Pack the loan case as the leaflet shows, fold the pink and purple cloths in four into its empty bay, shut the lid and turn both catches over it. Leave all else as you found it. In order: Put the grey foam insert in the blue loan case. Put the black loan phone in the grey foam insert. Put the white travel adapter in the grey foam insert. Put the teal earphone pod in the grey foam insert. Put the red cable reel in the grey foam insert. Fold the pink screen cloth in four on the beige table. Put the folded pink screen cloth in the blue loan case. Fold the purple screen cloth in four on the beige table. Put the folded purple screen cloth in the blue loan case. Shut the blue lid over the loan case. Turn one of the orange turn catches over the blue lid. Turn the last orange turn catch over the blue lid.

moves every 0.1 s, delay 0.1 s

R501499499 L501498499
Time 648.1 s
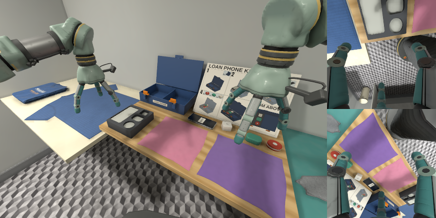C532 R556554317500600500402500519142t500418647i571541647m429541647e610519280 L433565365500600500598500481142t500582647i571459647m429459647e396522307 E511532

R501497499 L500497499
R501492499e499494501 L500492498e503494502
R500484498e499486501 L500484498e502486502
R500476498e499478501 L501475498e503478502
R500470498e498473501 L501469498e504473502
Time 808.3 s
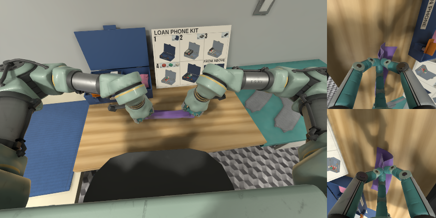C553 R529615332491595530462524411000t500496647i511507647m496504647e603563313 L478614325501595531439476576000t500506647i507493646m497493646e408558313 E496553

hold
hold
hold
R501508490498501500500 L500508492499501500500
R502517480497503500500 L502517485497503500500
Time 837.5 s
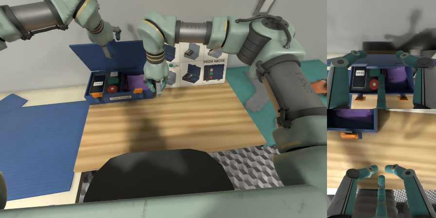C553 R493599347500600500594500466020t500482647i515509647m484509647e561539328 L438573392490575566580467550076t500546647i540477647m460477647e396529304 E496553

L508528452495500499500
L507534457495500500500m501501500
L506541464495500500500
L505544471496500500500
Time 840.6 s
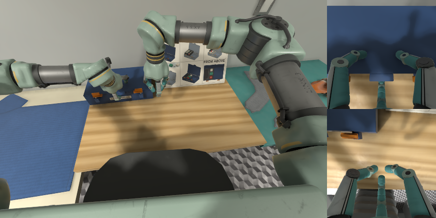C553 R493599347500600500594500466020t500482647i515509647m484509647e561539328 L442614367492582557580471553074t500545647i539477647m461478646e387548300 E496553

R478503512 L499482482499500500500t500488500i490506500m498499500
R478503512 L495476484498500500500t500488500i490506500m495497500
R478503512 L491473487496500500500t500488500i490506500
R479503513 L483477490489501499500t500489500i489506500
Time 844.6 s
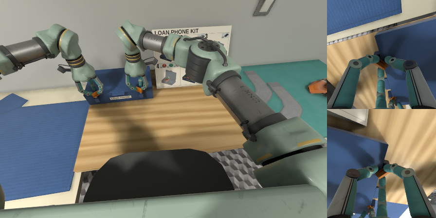C553 R470611366500600500482500402022t500482647i516506646m483512648e528551325 L416611358500600500455500589021t500518647i516494646m483488648e383545296 E496553

R506499498500535500500 L497498497500465500500m505510497
R506499497500535500500i499509501m505491497 L498499496500465500500i500491501
R505499497500534500500m505491497 L498499496500467500500
R504499497500531500500i499509502 L499498496500470501500i500491501m506509496
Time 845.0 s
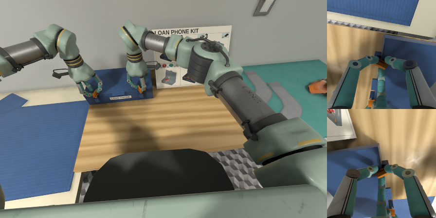C553 R472611366500600500445500417021t500482647i515508646m483510647e530552325 L415611358500600500423500564020t500518647i515492646m483491647e382547295 E496553

R503499497500526500500 L499498497500474501500
R503499496500520500500m505492497 L500498497500480500500i500491501m506508496
R502499497500514500500i499509501 L501498498500486500500
R502499497m506492496 Li500490501m506508496
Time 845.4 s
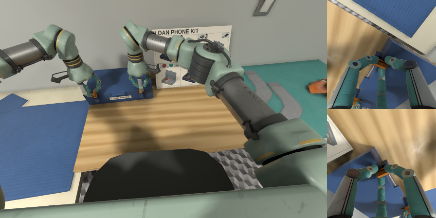C553 R472611366500600500421500438020t500482647i515508647m483509647e531553326 L414611357500600500407500537020t500518647i515492646m483491647e381548295 E496553

Lm507509496
Ri499511501
Ri499512501m507490495 Li500489501
Lm507510495
R501499498501499500500t500496500i503514500m504492495 L501498498500500500500t500504500i503486501m503508496
R501497498501493500500t500488500i512520500m496497496 L501496498500507500500t500513500i512481500m495504496
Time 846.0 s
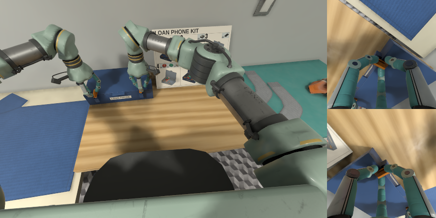C553 R473611366500600500418500443021t500482647i515507647m483510647e532553326 L414611357500600500405500531020t500518647i516492646m483490647e381548294 E496553

R500494499500484500500t500488500i514521499m493498496 L502494499500516500500t500512500i514479500m493503496
R499490499500473500500i515522500m492499497 L503490500501527500500i514480500m492502497
R500486499500466500500i508510500m493501499 L503487500501533500500i507495500m494499499
R504477496500467500500i501493501m496505503e502487499 L501477496500533500500i500508500m496494502
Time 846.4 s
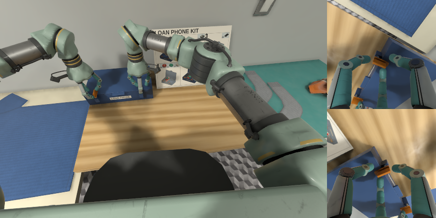C553 R472610366500600500427500431044t500470647i527525646m478508643e531551326 L414610357500600500411500545044t500530647i527474646m478492643e381547294 E496553

R511468491500473500500i497488501m498506503 L501468490500528500500i497511500m498494503
R524468480500483500500 L499467477500518500500i496509500m499495503
R536474469i497494500 L498474463
R545482461 L496482454
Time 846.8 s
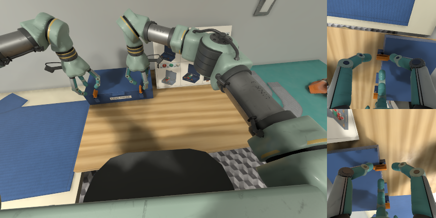C553 R475602363500600500454500411046t500469647i528518647m474514646e536546327 L415602355500600500431500573046t500530647i528482646m473486646e380541292 E496553

R548485458 L496485451
R548486458500500500500 L495486451
R548487458 L495486451
R547487459 L495487452
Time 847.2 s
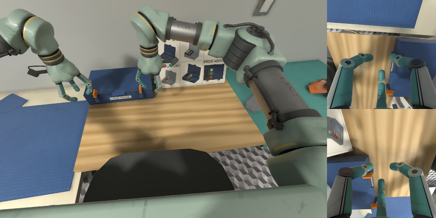C553 R490596351500600501457501410045t500469647i526515647m474515646e557544329 L413596339500600500433500574045t500530647i526484646m473485647e371539282 E496553

R545488461 L496487454
R538489467 L497489461
R530491474 L498490469
R519495483 L499494481
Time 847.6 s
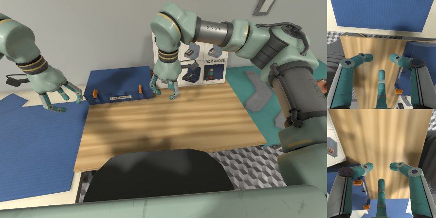C553 R505592338500600501457501410045t500469647i526515647m474515646e574543327 L411592324500600501433500574045t500530647i526484646m473485647e365539271 E496553

R509497492
hold
hold
hold
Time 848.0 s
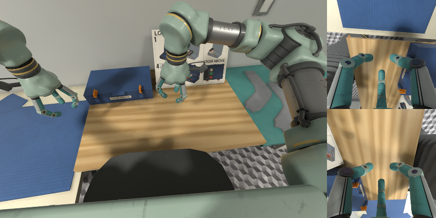C553 R509591334500600500457500410045t500469647i526515647m474515646e578542326 L410591320500600500433500574045t500530647i526484646m473485647e363539268 E496553

hold
hold
hold
hold
